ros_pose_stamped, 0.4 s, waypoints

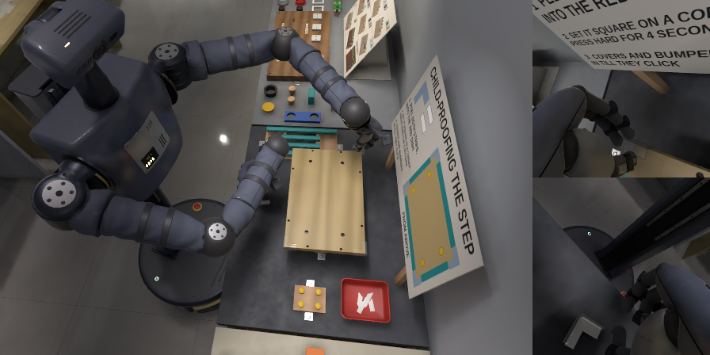R 334 119 58, 9 11 -99, -88 -47 -13, 7, tips 18 31 106, 18 63 108, 6 43 74, -10 40 66, -21 39 60. L 619 327 160, -12 -10 -99, -46 -87 15, 11, tips 15 -33 124, 24 -59 124, 6 -60 125, -10 -43 56, -22 -42 51. Base. Camera 646 -363 1035, -26 47 -85, 92 38 -7
right_pose: {position: {x: 0.3336, y: 0.1190, z: 0.0584}, orientation: {x: -0.856, y: 0.512, z: -0.010, w: 0.070}}
right_gripper: {position: 0.0070}
right_thumb: {thumb_x: 0.0176, thumb_y: 0.0312, thumb_z: 0.1062}
right_index: {index_x: 0.0177, index_y: 0.0629, index_z: 0.1078}
right_middle: {middle_x: 0.0064, middle_y: 0.0434, middle_z: 0.0743}
right_ring: {ring_x: -0.0096, ring_y: 0.0402, ring_z: 0.0661}
right_little: {little_x: -0.0213, little_y: 0.0390, little_z: 0.0595}
left_pose: {position: {x: 0.6187, y: 0.3265, z: 0.1599}, orientation: {x: 0.967, y: -0.242, z: -0.048, w: 0.063}}
left_gripper: {position: 0.0114}
left_thumb: {thumb_x: 0.0146, thumb_y: -0.0330, thumb_z: 0.1242}
left_index: {index_x: 0.0244, index_y: -0.0590, index_z: 0.1244}
left_middle: {middle_x: 0.0064, middle_y: -0.0597, middle_z: 0.1251}
left_ring: {ring_x: -0.0105, ring_y: -0.0433, ring_z: 0.0557}
left_little: {little_x: -0.0220, little_y: -0.0415, little_z: 0.0513}
base: {forward: 0.0000, left: 0.0000, turn_left: 0.000}

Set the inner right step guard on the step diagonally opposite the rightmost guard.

right_gripper: {position: 0.0071}
right_thumb: {thumb_x: 0.0176, thumb_y: 0.0310, thumb_z: 0.1063}
right_index: {index_x: 0.0173, index_y: 0.0627, index_z: 0.1077}
right_middle: {middle_x: 0.0064, middle_y: 0.0434, middle_z: 0.0739}
right_ring: {ring_x: -0.0096, ring_y: 0.0402, ring_z: 0.0662}
right_little: {little_x: -0.0211, little_y: 0.0390, little_z: 0.0596}
left_pose: {position: {x: 0.6167, y: 0.3256, z: 0.1447}, orientation: {x: 0.968, y: -0.232, z: -0.072, w: 0.062}}
left_gripper: {position: 0.0000}
left_thumb: {thumb_x: 0.0177, thumb_y: -0.0510, thumb_z: 0.1182}
left_index: {index_x: 0.0216, index_y: -0.0484, index_z: 0.1204}
left_middle: {middle_x: 0.0060, middle_y: -0.0521, middle_z: 0.1220}
left_ring: {ring_x: -0.0107, ring_y: -0.0436, ring_z: 0.0554}
left_little: {little_x: -0.0214, little_y: -0.0408, little_z: 0.0520}
base: {forward: -0.0001, left: 0.0000, turn_left: 0.000}
